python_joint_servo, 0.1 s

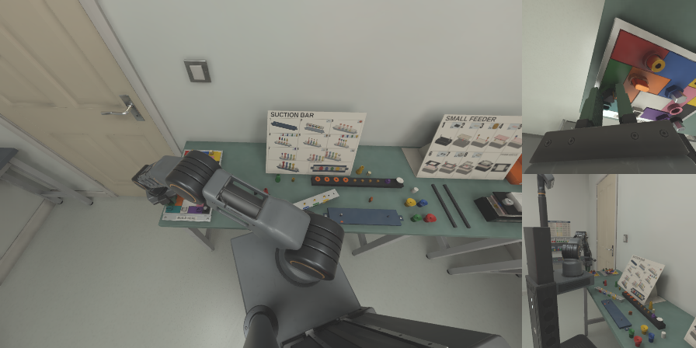R joints -47 67 64 0 49 37, 455 423 40, 0 0 -100, 18 -98 0, 23. Torso joints 571. Base. Camera 7 146 785, 52 -16 -84, -30 -95 0
arm.servo_j([-0.821, 1.176, 1.114, -0.004, 0.855, 0.638])
arm.gripper.move(0.023)
torso.move(0.571)
base.move(0.000, 0.000, 0.000)

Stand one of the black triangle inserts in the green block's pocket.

arm.servo_j([-0.822, 1.177, 1.111, -0.004, 0.857, 0.639])
arm.gripper.move(0.028)
